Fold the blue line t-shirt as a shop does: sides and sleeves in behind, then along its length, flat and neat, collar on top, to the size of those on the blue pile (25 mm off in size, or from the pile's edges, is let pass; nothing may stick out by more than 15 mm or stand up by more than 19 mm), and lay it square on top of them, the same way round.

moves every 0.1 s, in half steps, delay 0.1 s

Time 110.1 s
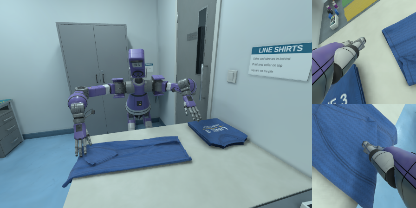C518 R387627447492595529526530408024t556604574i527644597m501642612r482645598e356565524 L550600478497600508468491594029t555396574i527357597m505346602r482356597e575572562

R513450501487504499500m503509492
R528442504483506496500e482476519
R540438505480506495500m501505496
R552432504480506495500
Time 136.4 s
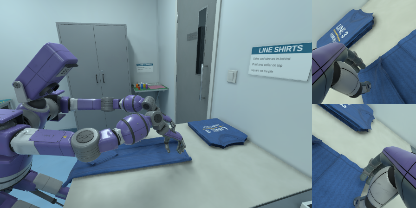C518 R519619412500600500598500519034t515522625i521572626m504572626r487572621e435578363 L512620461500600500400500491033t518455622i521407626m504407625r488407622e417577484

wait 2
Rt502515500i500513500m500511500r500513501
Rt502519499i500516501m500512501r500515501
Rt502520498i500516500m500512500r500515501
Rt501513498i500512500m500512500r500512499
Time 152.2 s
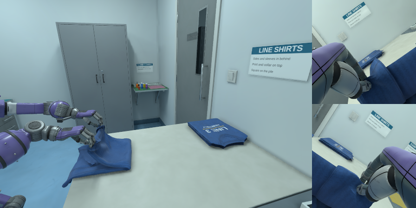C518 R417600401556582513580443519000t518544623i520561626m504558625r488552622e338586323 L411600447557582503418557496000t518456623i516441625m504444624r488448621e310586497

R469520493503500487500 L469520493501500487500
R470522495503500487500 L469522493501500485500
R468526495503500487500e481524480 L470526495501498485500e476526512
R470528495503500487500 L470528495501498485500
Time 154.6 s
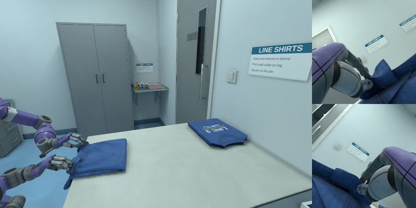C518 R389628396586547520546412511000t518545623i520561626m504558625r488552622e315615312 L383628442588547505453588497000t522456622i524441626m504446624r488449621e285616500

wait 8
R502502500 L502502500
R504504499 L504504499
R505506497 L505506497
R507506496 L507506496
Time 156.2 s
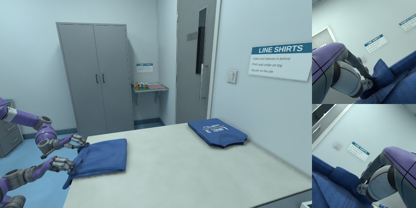C518 R391630395586547520546412511000t518545623i520561626m504558625r488552622e315615312 L385630442588547505453588497000t522455622i524441626m504446624r488449621e286617499

R504504499 L504504499
hold
hold
hold
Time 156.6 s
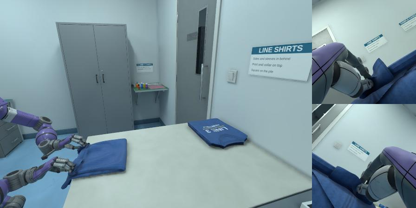C518 R392630395586547520546412511000t518545623i520561626m504558625r488552622e315615312 L385630441588547505453588497000t522455622i524441626m504446624r488449621e286617498

Lt497474486i496520491m501505498r500498500
Lt491508502i497493500m501492500r501493500
Li497490501
Li498489501m501491500r501490502
Li499487502m500489502r500488502
Lt499501500i500488500m500488502r500488502
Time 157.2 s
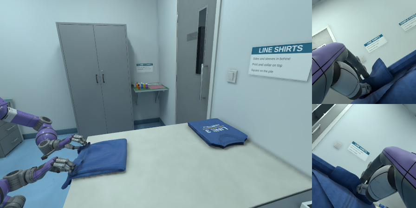C518 R392630395586547520546412511000t518545623i520561626m504558625r488552622e315615312 L385630441588547505453588497013t514462624i521431627m505437624r489440622e286617498

Li500489500m500488502r500489501
Li500490499m500489501r500489500
Li500488499m500489500r500489500
Li500488498m500489499r499489499
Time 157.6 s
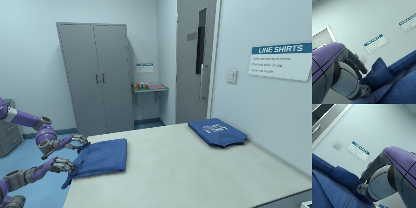C518 R392630395586547520546412511000t518545623i520561626m504558625r488552622e315615312 L385630441588547505453588497027t513462624i521418627m505423627r489425624e286617498

Lm499489499r499489499
Lm499489499r499489499
Li500498500r499489499
Rt497509496i500493497m500505500r500507500 Lr500493499
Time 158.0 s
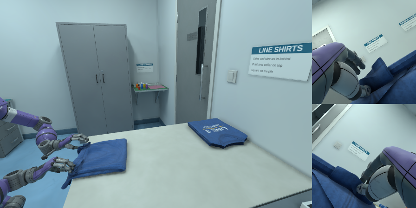C518 R392630395586547520546412511000t518545623i520561626m504558625r488552622e315615312 L385630441588547505453588497039t513463624i521407625m504409626r488411623e286617498

Rt494493502i500507500m500508499r501507500
Ri500510501m500509500r501509501
Ri500512501m500510501r501511502
Ri500513501m500512501r500512502
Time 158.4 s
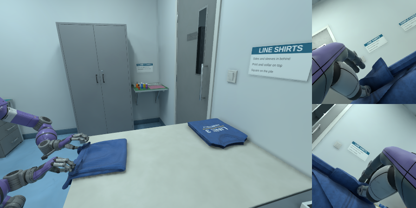C518 R392630395586547520546412511013t513539624i520568627m504567625r489560622e315615312 L385630441588547505453588497041t513463624i521406625m504407625r488406622e286617498

Ri500512500m500512501r500511501
Ri500512499m500511500r500511500
Ri500511499m500512500r499511500
Ri501512498m500512499r499511500
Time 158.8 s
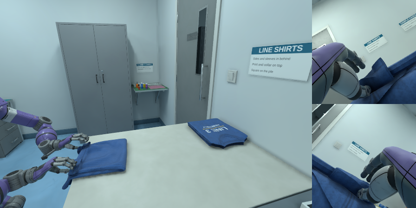C518 R392630395586547520546412511028t512538625i520581627m504579626r489573624e315615312 L385630441588547505453588497041t513463624i521406625m504407625r488406622e286617498

Rm500511499r499511499
Rm500506499r500511498
Ri500502500r500511498
hold
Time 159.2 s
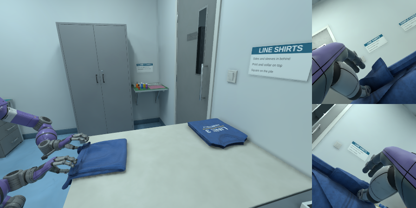C518 R392630395586547520546412511040t512538625i521593625m504593625r488588622e315615312 L385630441588547505453588497041t513463624i521406625m504407625r488406622e286617498

hold
L498500500
R494502499 L494500499
R487502499e499498496 L487502499e499496504
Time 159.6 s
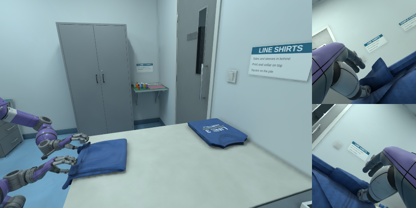C518 R392630395586547520546412511041t512538625i521594625m504593625r488594622e315615312 L385630441588547505453588497041t513463624i521406625m504407625r488406622e286617498

R483502496e499498494 L483502498
R480500495e494500493 L481502497
R474502496e490502492 L474502494
R472500496e490502492 L472500496
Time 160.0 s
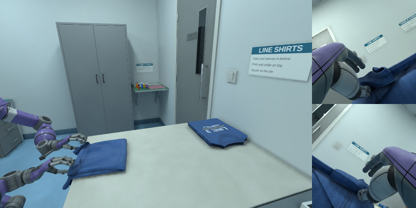C518 R389631394586547520546412511041t512537625i521594625m504593625r488594622e314615311 L382631441588547505453588497041t513463624i521406625m504407625r488406622e285617499

R470500497e489502490 L470500497500500502500
R468498495500500502500e489502488 L468500495
R466496494499500504500e491498488 L468496494501500504500
R466492496498500507500 L468492494499500506500
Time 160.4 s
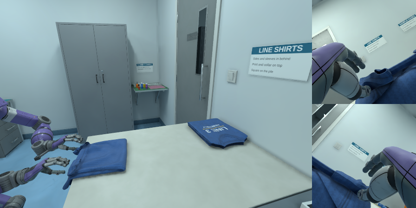C518 R382631393586548520546412511041t512537625i521594625m504593625r488594622e312615308 L375631440588548505452588497041t513463624i521406625m504407625r488406622e282617501

R468488495499500506500 L468488495499500506500
R470488495499500506500 L470488497499500506500
R474488496 L474488496
R479490497499500502500 L477488497500500502500
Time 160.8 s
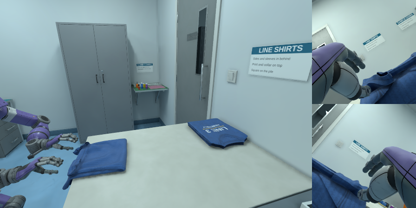C518 R375629392583552520550414512041t512537625i521594625m504593625r488594622e310614305 L369629439585552505448586497041t513463624i521407625m504407625r488406622e279616503

R487494499499500502500 L485494497500500502500
L496498499
hold
hold
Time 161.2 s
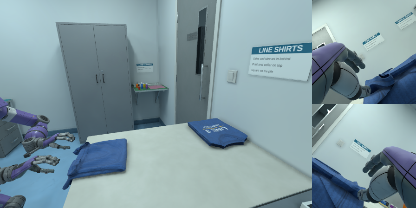C518 R372627392582553520552415512041t512537625i521594625m504593625r488594622e309614305 L365627438585553505447585497041t513463624i521407625m504407625r488406622e278616504

hold
hold
R502492500499498506500t503476500i500487500m500487500r500487500 L502492500499502506500t502525500i500512500m500512500r500512500
R503482497497496513500t503470500i500492500m500493500r500492500 L502482500499504515500t502531500i500506500m500506500r500506500
R503474497494496516500t502468499i499500500m500501500r499500500 L502474501500504518500t502533500i500499500m500499500r500498500
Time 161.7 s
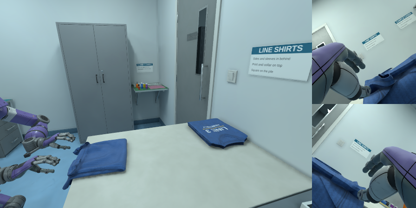C518 R372627392581554520553416513042t513534625i521591625m504591625r488592622e310614304 L366627438584554504446584497043t513466624i521409625m504409625r488408622e278616504

R504472499492494518500t501476499i500512500m500512500r500512500 L504472501501506520500t501525500i500487500m500487500r500487500
R506470499493494522500t500481499i500515500m500515500r500513500 L506472501501506522500t500518500m500486500r500487500e522462515
R508470498493494522500r500511500 L508472498501508522500i500492500r500491499
R510470498494492524500 L510470500500508525500i500496500
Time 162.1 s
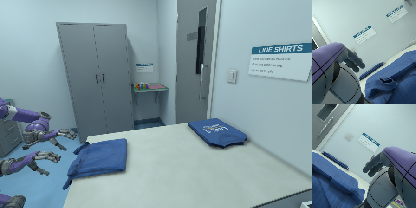C518 R373622392572566520563425519082t515498625i521596626m504596625r488596622e313607302 L366622438575566502434575500086t515504625i521403626m504403626r488402622e282610507

R510472500492492527500e526450489 L510470500500508527500
R513474501490492527500 L510472498501508529500
R515476501490492527500 L514476499501508531500
R516480500491490529500 L516480500502508533500
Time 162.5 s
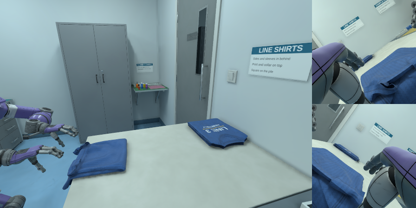C518 R375616391558579519575439527094t515492624i521601625m504601625r487602622e318598300 L368616438561579498421561505094t515508624i521399626m504399625r488398621e287601509

R517486502491490531500 L518486498500508533500
R521490503489494531500 L522490497500506533500
R524494506489496531500 L526496498502504533500e542464486
R533496508487498532500 L534498498504502532500
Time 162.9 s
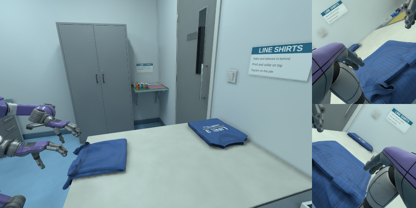C518 R378613392535592515585462536094t515492624i521601625m504601625r487602622e325588303 L372613437538592496408538510094t515508624i521399626m504399625r488398621e297591508

R541498508487500532500 L543498498504500534500
R548498511487500532500e540468546 L550498496504500534500
R548500511487500530500 L552498495504500534500
R548498511487500530500 L550498496504500534500
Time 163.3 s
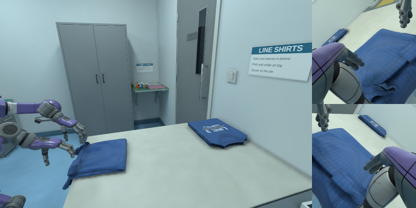C518 R387613393513599506591486539094t515492624i521601625m504601625r487602622e333582312 L380613437514599499402514512094t515508624i521399626m504399625r488398621e308585500

R542500510487500530500 L545500497504500532500
R535498510488500528500 L534500498503500530500
R525500508490500525500 L526500498502500526500
R515504504492500518500 L516502500502500518500
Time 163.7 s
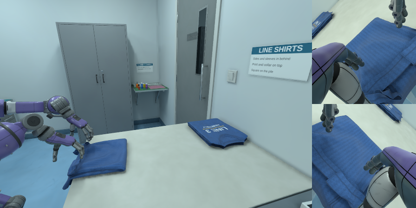C518 R393613395494600497591507540094t515492624i521601625m504601625r487602622e338578322 L387613436493600501401493512094t515508624i521399626m504399625r488398621e316581492

R511508503494500510500 L510506500502500510500
R509512502497502505500 L508512500501500506500
R507514502497502505500 L508516500499498506500
R504518501497500505500 L506520499499500506500
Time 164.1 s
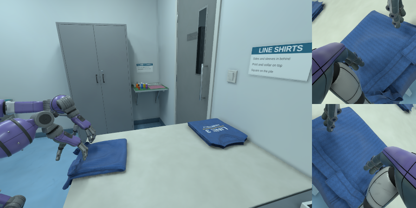C518 R396615396483598493590518539094t515492624i521601625m504601625r487602622e341577329 L390615436482598502402482512094t515508624i521399626m504399625r488398621e320580486

R505520503499500504500 L506520499501500506500
R504522501499500504500 L504520499501500504500
R502522501497500505500 L504522499501500504500
R502522501 L502522501501500504500
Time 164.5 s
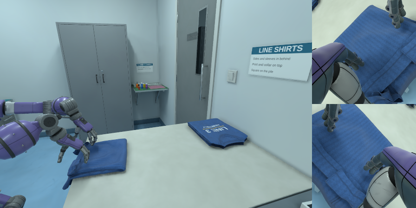C518 R397618396480598492590522539094t515492624i521601625m504601625r487602622e341579330 L391618436478598502403478512094t515508624i521399626m504399625r488398621e320581484

R502520501499500502500 L502520500501500504500
R502518500499500504500 L502518500501500504500
R500516502 L502516500
L500510500500500502500
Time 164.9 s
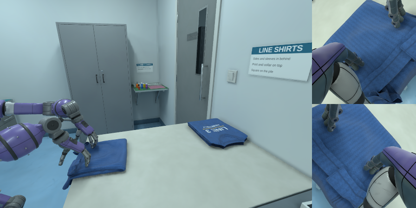C518 R397623396476597490589525538094t515492624i521601625m504601625r487602622e342581332 L391623436475597503404475511094t515508624i521399626m504399625r488398621e321583483

hold
R500500498
hold
hold
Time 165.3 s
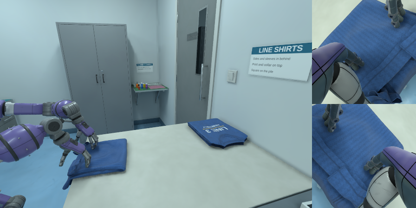C518 R397624396477597490589525538094t515492624i521601625m504601625r487602622e342581332 L391624436474597503404474511094t515508624i521399626m504399625r488398621e321583482

hold
R500504500 L500504500
R500508500 L500508500
R498512500 L498510500e499498504
R496512499e501498498 L496510501
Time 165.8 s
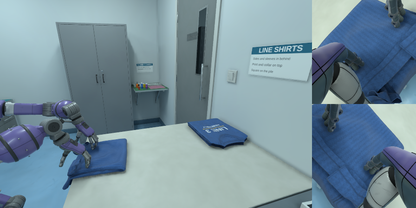C518 R397625396477597490589525538094t515492624i521601625m504601625r487602622e341581332 L391625436474597503404474511094t515508624i521399626m504399625r488398621e321583482

R494510499 L494510499
R494508499500500500500 L494510499
R492508500 L491508498
R489506498 L489506498
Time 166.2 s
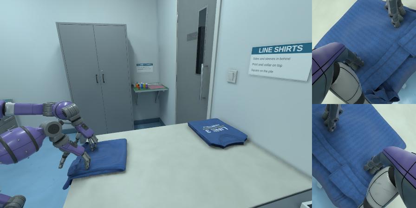C518 R396627396476597490589526538094t515492624i521601625m504601625r487602622e341582331 L390627436474597503404474511094t515508624i521399626m504399625r488398621e320584484

R485504497 L485504499m501500500
R481502497 L481502498
R479500497 L477500497
R477500497 L477500497
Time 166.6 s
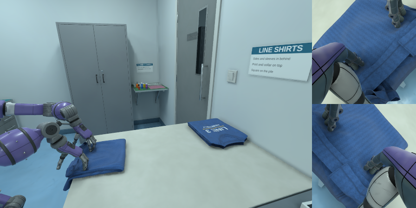C518 R393628396477597490589525538094t515492624i521601625m504601625r487602622e340582329 L387628436475597503404474511094t515508624i521399626m504398625r488398621e319585485

R477500497 L477502497m500501500
R478500495 L477502497
R481500497 L479500499
R481500498 L482500500
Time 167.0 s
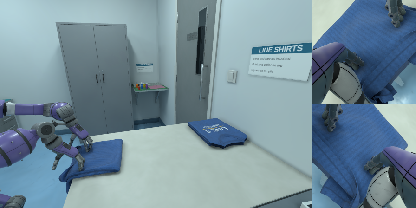C518 R388628395477597490589525538094t515492624i521601625m504601625r487602622e339583325 L382628435475597503404474511094t515508624i521399626m504399625r488398621e316586489

R483500498 L484500500m500501500
R483500498 L484500500
R485500497 L485500499
R487500497 L488500501
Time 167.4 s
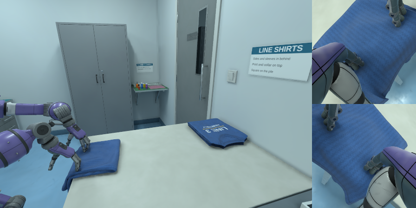C518 R384627395477597490589525538094t515492624i521601625m504601625r487602622e338583324 L378627435475597503404474511094t515508624i521399626m504399625r488398621e315586490

L492500500
hold
L500500500
hold
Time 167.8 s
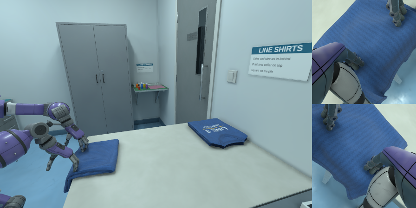C518 R383627394477597490589525538094t515492624i521601625m504601625r487602622e338584323 L377627435475597503404474511094t515508624i521399626m504399625r488398621e315587491

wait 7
Lm499500501
hold
hold
R500500500
Lm500501500
hold
hold
L500502500
R500502500 Lm500500499
L500504500
R502504500
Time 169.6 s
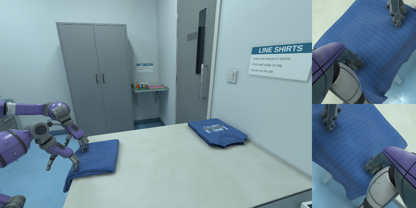C518 R383628394476597490589526538094t515492624i521601625m504601625r487602622e338584323 L377627435474597503404474511094t515508624i521399626m504399625r488398621e315587491

L502504501
hold
R502502501 Lm501500500
R504502501 L502502501
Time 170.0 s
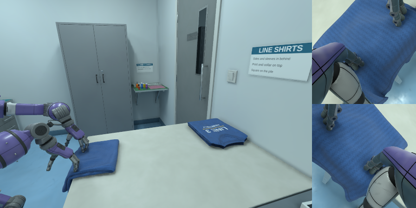C518 R383628394477597490589525538094t515492624i521601625m504601625r487602622e338584323 L377628435474597503404474511093t515508624i521399626m504399625r488398621e315587491

R506502501 L506502501m500500501
R509500502 L511502502
R513500503 L515500501
R517500502i500501500 L517500502m500498500
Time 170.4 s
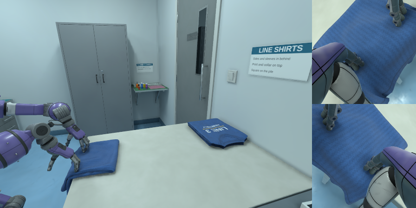C518 R384628395476597490589526538093t515492624i521601626m504601625r487602622e338584324 L378628435474597503404474511093t515508624i521399626m504400626r488398621e315587490

R519502502 L517502504
R517502502 L517502504
R515500503 L517500502m499497500
R515500503 L515500503
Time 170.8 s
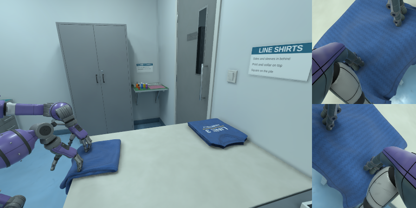C518 R388628395476597490589526538094t515492624i521601626m504601625r487602622e339583326 L382628436474597503404474511093t515508624i521399626m505400626r488398621e317586488

R515502503 L513502501
R513502503 L513502501
R513500501i500501499 L513500501
R511500502 L513500503m500497499
